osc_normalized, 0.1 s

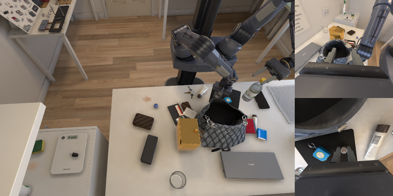R 370 58 771, -1 -1 -100, -53 -85 1, 21. L 446 160 1062, 31 -86 -42, -94 -34 1, 50. Base. Camera 967 -441 1746, -52 0 -85, 3 100 -1

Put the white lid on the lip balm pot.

[0.000, 0.000, 0.000, 0.000, 0.000, 0.000, 0.42, 0.000, 0.000, 0.000, 0.000, 0.000, 0.000, 0.08, 0.000, 0.000, 0.000]
